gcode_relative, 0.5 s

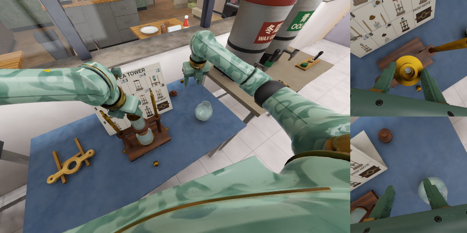R 563 -264 237, 19 -3 -98, -13 -99 1, 55. L 444 43 272, 30 -17 -94, -53 -85 -1, 48. Base. Camera 136 -24 636, 53 -18 -83, -33 -95 0

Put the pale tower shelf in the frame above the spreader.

T2 G91 G1 X0.0 Y0.2 Z8.0 A-0.1 B0.1 C-0.1 S47.8
